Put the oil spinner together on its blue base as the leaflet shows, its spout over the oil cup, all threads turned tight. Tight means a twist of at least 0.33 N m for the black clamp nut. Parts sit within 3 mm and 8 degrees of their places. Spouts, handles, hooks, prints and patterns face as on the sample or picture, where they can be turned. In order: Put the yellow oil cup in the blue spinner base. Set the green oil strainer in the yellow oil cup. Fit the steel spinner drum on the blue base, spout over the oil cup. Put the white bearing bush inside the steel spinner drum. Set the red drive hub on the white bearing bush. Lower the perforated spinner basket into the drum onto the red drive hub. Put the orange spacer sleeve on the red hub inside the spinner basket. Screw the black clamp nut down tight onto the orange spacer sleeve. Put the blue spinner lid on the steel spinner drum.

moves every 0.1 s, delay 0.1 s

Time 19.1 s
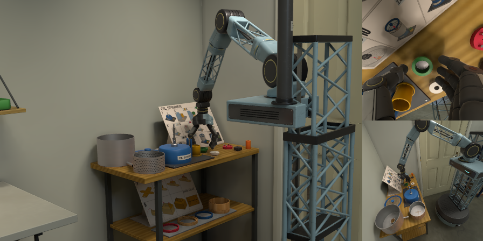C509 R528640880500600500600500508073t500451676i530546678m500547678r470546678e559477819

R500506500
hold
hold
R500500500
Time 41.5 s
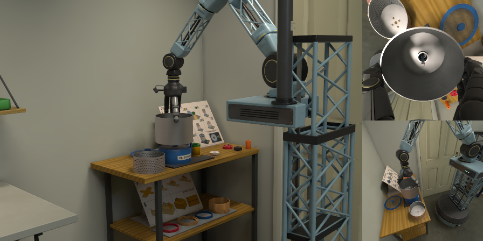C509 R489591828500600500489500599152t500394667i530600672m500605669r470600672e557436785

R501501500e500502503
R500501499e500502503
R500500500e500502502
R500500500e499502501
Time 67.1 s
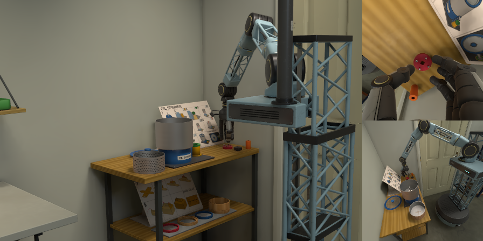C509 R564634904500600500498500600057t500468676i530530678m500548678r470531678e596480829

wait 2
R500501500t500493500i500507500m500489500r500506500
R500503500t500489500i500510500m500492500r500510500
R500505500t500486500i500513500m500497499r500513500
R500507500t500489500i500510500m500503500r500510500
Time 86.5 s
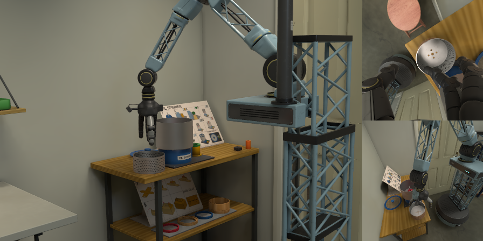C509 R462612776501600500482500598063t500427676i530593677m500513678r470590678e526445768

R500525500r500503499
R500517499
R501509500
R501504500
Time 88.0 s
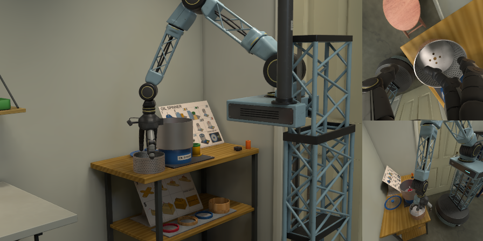C509 R462626776500600500482500598062t500428676i530593677m500513678r470593677e518454769

R500521500
R500519501
R500512501
R500506499
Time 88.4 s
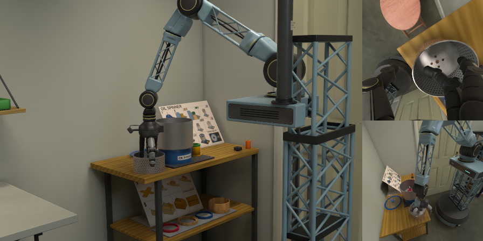C509 R462633776500600500482500598062t500428676i530593677m500513678r470593677e514460770

hold
R500500500
hold
hold
R500500500
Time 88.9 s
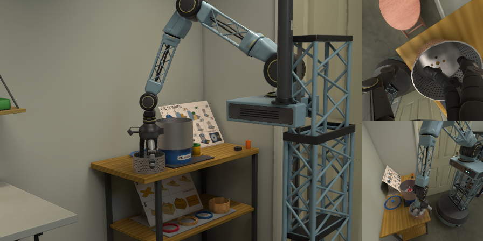C509 R462634776500600500482500598062t500428676i530593677m500513678r470593677e514460769

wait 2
Ri500509496m500489496r500509496
hold
Ri500508496m500489495
Rm500489495r500503498
Rm500490494
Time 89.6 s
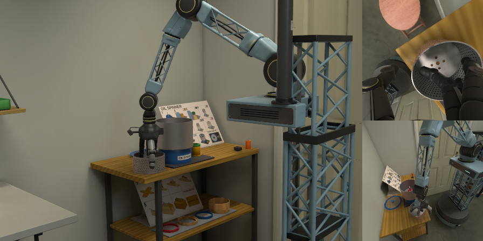C509 R462634776500600500482500598050t500427676i530602673m500500673r470601673e514460769

Rt500499500m500490494
Rm500491494
Rt500498500m500493495
Rm500495495
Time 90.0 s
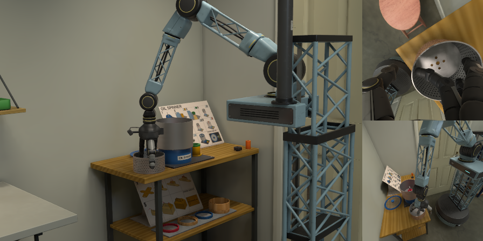C509 R462634776500600500482500598040t500426676i530602673m500489666r470602673e514460769

Rm500496496
Rm500495495
Ri500501499m500494495
Ri500502498m500494494
R500501499i500504497m500493494r500501500
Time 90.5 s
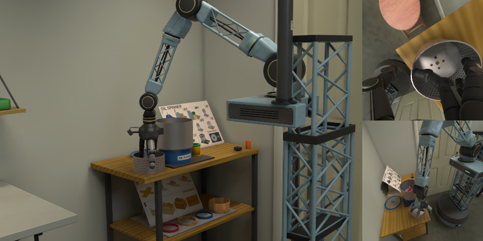C509 R462634776500600500482500598038t500425676i530601673m500486663r470601673e514460769

Ri500505496m500493493
Ri500507496m500492493
hold
R501498501
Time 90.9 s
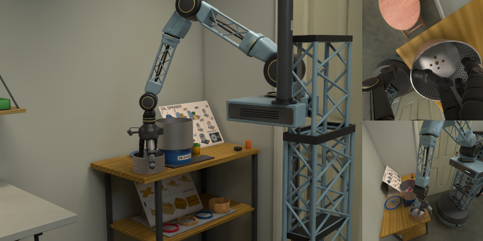C509 R462634776500600501482499598037t500426676i530601672m500485661r470601674e513460768

R501493500
R500485500499498500500t500502500i500498502r500503498
R500478500499496500500i500496503r500504497
R501470500500493500500i500496503e519481505
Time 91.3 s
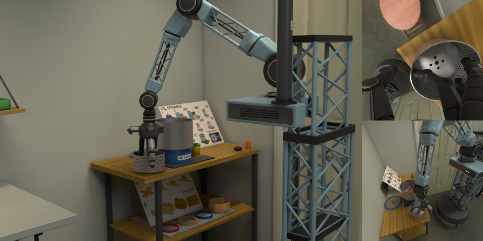C509 R462630776500600500480500598035t500426676i530599674m500484660r470599674e517457769

R501464500500490500500i500500501r500506496
R501455500500489500500i500506497m500494495r500510494
R501448500500491500500i500510494
R500440500500495500500
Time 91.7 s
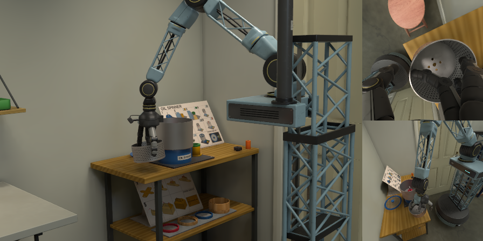C509 R462614776499600500467500594032t500428676i530597676m500483659r470599674e528445770

R501436500t500502499i500506496r500501500
R502435502t500503499i500508495r500498502e538467490
R503436504500500499500i500511494r500496503e538470490
R507440509t500503499i500511494
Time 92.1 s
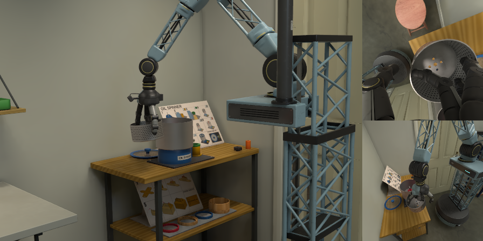C509 R463588776499600500464499593031t500430675i530598674m500484660r470599674e543431765

R512446515t500502500r500501500
R520459526i500511494r500504498
R527471536
R533482545
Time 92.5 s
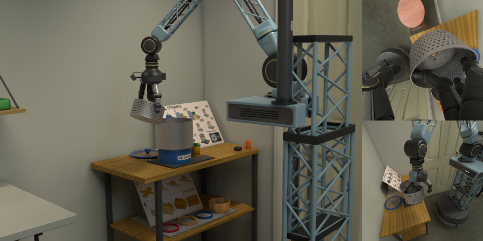C509 R470567786500600500464499593028t500432675i530600674m500484660r470600674e557423762

R537487549
R539495551e525497515
R538504550e520501519
R533518544e511507522
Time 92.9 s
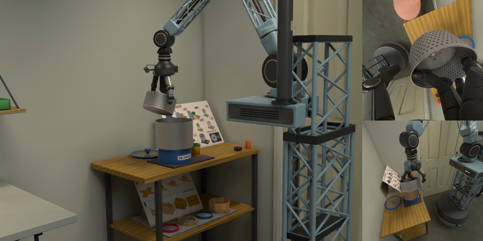C509 R486565806499600500464500593028t500432675i530600674m500484660r470601674e567421768

R526528534e503511522
R516529520
R507524509
R501514502
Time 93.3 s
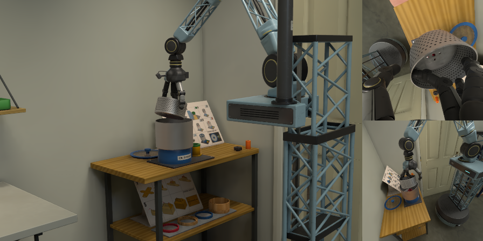C509 R493575816500600499464501593028t500432675i530601673m500484660r470601674e567426776

R500507500
R500502500
hold
hold
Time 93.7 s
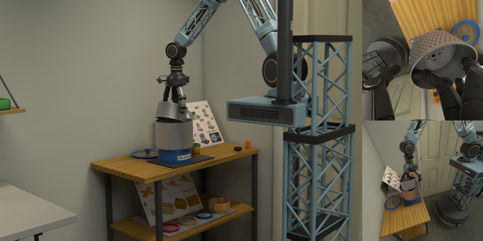C509 R494578816500600500464500593028t500432675i530601673m500484660r470601674e566426776

hold
hold
R500498500
R500496500
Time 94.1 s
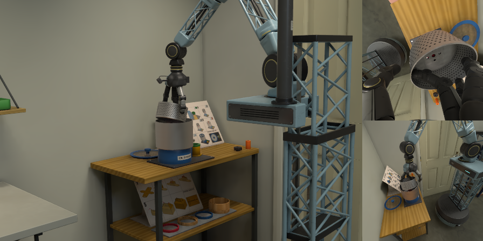C509 R493578816500600500464500593028t500432675i530601673m500484660r470601674e566426776

R500492500
R499488498
R494485495
R490484491
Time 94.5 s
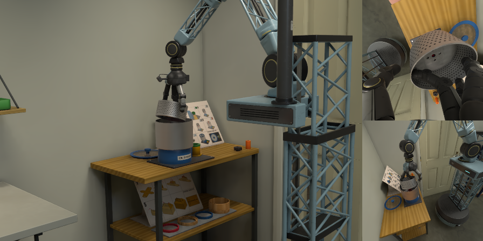C509 R493574816500600500464500593028t500432675i530601673m500484660r470601674e567425774

R485484487
R482484484
R478484480
R474485477501500500500
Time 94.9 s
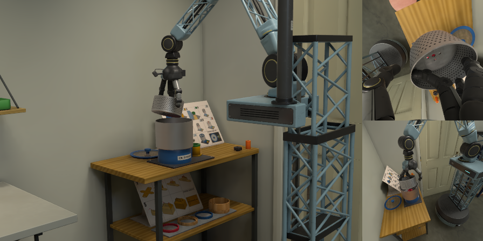C509 R487568810500600500465500594028t500432675i530601673m500484660r470601674e566423769

R471488474502500501500
R469492471504500502500e488498486
R469498470505499503500
R470504470506499503500
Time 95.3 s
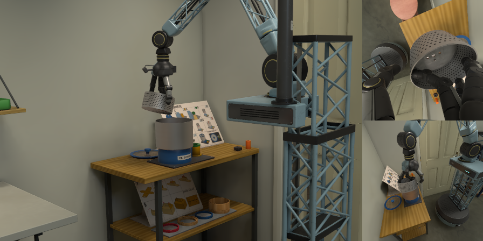C509 R474564800498600504465496593028t500432675i530601673m500483660r470601674e560422764

R471512472506500503500
R473519473505500502500
R476525476
R478529478
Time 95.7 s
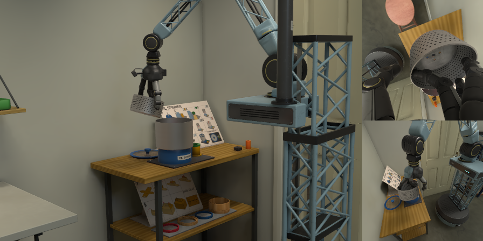C509 R463570788496599511464488593028t500432675i530601673m500483660r470601674e549425759

R481533481
R485536484
R489539488
R493540492500500501500e475520506
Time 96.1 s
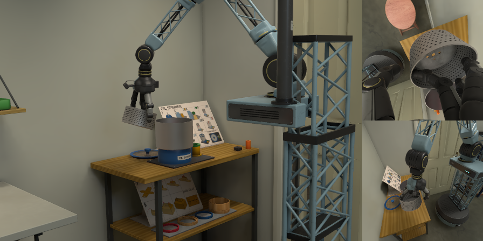C509 R455584781496599511464488593028t500432675i530601673m500483660r470601674e537433760

R499541498
R503542502
R507541506
R510541508
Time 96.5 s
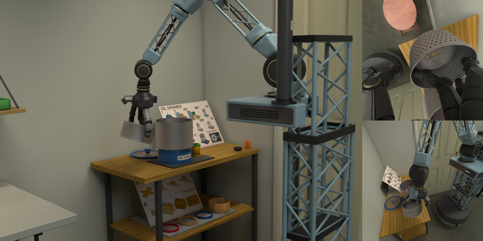C509 R455602780496599511464488593028t500432675i530601673m500483660r470601674e527441763

R512540510
R511538510
R508532508
R505525505e489515505
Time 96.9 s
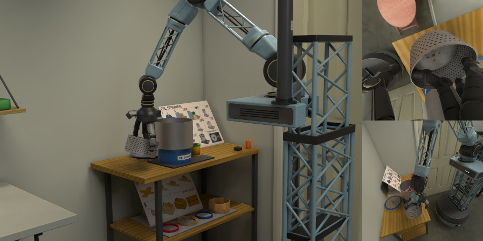C509 R459618784496599511464488593028t500432675i530601673m500483660r470601674e520450766

R502514501e493510503
R501506500e496505500
R500502500e497501498
hold
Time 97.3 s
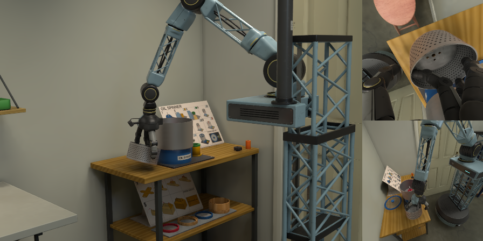C509 R460624785496599511464488593028t500432675i530601673m500483660r470601674e518453767

hold
hold
hold
R500500500
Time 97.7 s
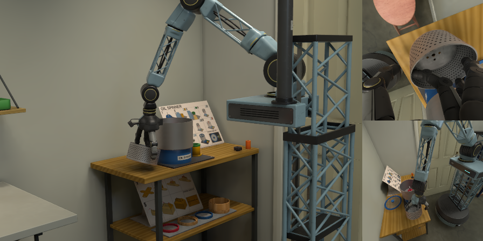C509 R460624785496599511464488593028t500432675i530601673m500483660r470601674e518453767

R500502500
R500505500
R500507499
R499508499
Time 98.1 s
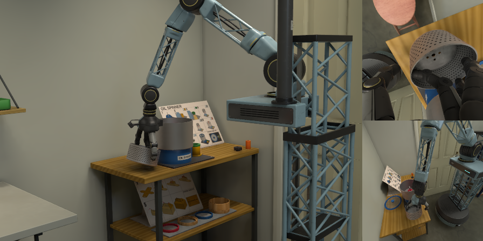C509 R460626785496599511464488593028t500432675i530601673m500483660r470601674e517454767

R499507499
R497507498
R495506496
R494506495
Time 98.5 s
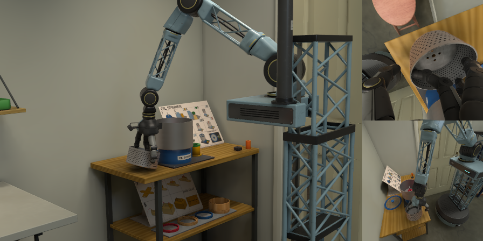C509 R458629784496599512465488593028t500432675i530601673m500484659r470601673e514457766

R494506495t500500499i500502499r500501499
R495508496i500503498r500501499
R496509496
R496509495t500501499i500506497
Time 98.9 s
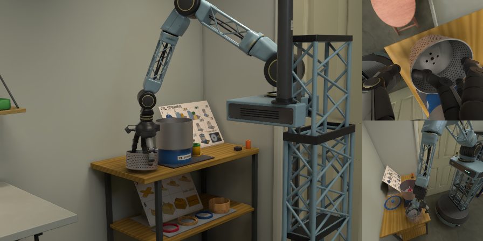C509 R456631782495599513464486592028t500432674i530600673m500484659r470603672e511458763

R496510495t500502499i500507496
R497510497r500497502
R498510498
hold
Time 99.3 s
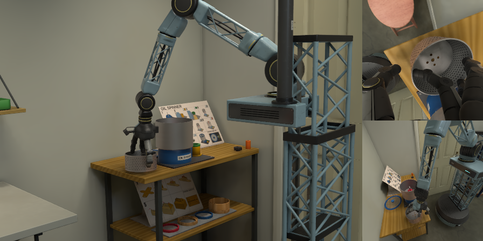C509 R455633781495599516465483592028t500434673i530603672m500485661r470605671e508460758

R500508499
hold
hold
hold
Rt500502500i500489506m500509507r500499501
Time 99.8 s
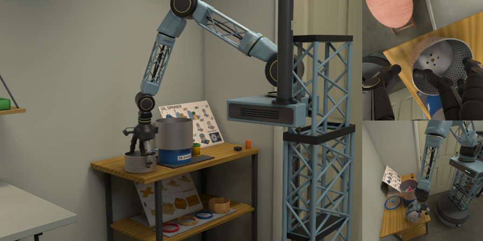C509 R454633781495598517465483592028t500434673i530603672m500486661r470605671e507460757

hold
Ri500489505m500509506
Rt500502499m500510506r500496502
Rm500510506
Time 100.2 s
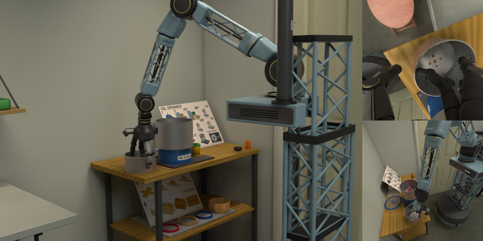C509 R454634781495599515465484592035t500436674i530592678m500494667r470611667e508460759

R501504500t500498500m500509505
Rt500494501m500506504
Rt500498502m500504503
Rt500498502r500492505
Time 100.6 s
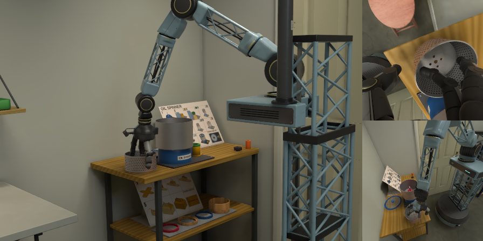C509 R454634781495599514465485592049t500432674i530591678m500504673r470613666e508461759

Rt500497501m500503502
Rt500495500m500503502
Rt500495500m500503502
Rt500495500m500502502
R501502501m500502502
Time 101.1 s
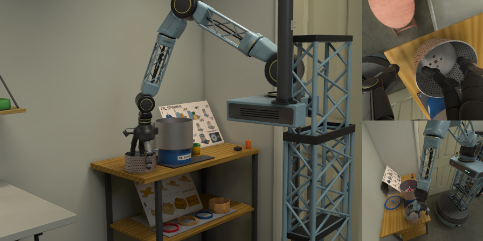C509 R454634781495599514465485592057t500428676i530591678m500508676r470613666e508461759

R501500501m500502502
R501498500m500502502r500493504
R501496500r500495503
R501495500r500498502
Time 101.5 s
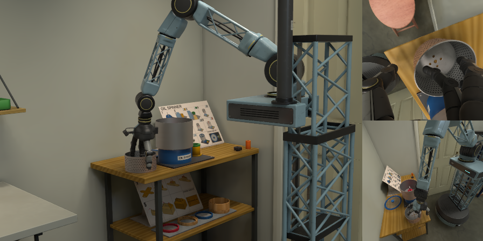C509 R454633781495599514464486592063t500425676i530591677m500511679r470610668e509460761

R501496501r500499501
Rm500501500
R500499500m500502499
hold
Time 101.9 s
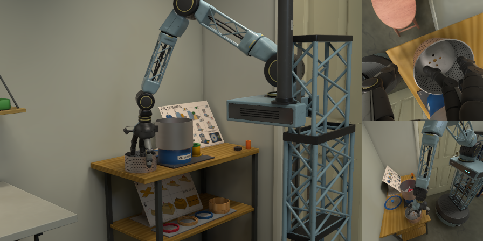C509 R455632781495599512465487593063t500425676i530591677m500511679r470608669e511459763

hold
Rm500502500
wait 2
Ri500504498r500489506
Ri500505498
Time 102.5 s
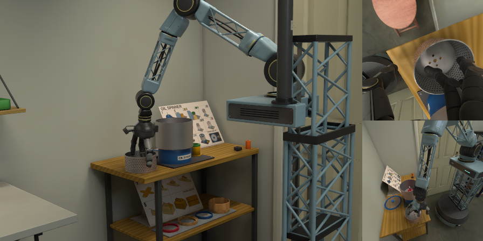C509 R455632781495599512464488593066t500425676i530592677m500514679r470607670e511459763

Ri500505498r500489505
Rr500488506
Rr500488505
hold
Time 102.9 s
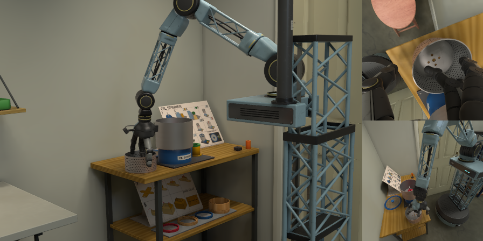C509 R455631781495599513464486592066t500425676i530596675m500514679r470602672e511459762

Rr500490505
hold
hold
R501501500
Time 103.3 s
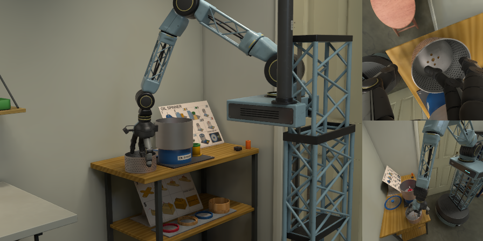C509 R454631781495599513464486592066t500425676i530596675m500514679r470600673e510459761

R501499500
R501496500
R501494499
R501494499r500494503
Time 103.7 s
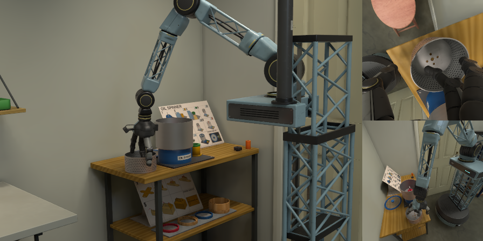C509 R455629781495599512464487592066t500425676i530596675m500514679r470594676e512457762

R500495500
Rr500498501
hold
hold
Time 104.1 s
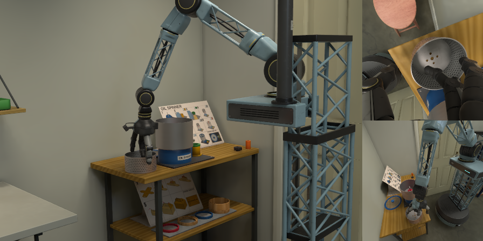C509 R455628781495599512464488593066t500425676i530596675m500514679r470591678e513457763

Rt500501500
Rt500502500
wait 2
R500502500499500500500
R500505499498500499500
R499509499495500498500
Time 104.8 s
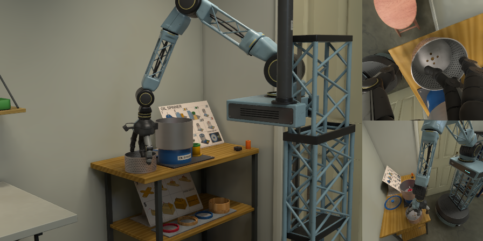C509 R455630780496599510464490593064t500427676i530596675m500514679r470591678e513458765

R498511498493500497500
R499514499492500497500
R499515499494500498500
R500512499
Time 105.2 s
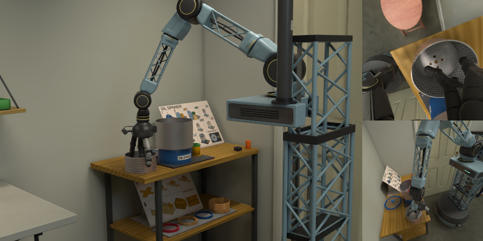C509 R454635780500600501464499593064t500427676i530596675m500514679r470591678e514465776

R499507499499500500500
hold
hold
hold
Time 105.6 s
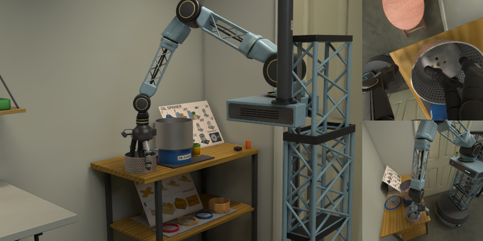C509 R454636779500600500464500593064t500427676i530596675m500514679r470591678e514467777

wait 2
Ri500510495m500490496r500512494
hold
Ri500509495m500491496r500512494
Ri500505497m500495497r500508496
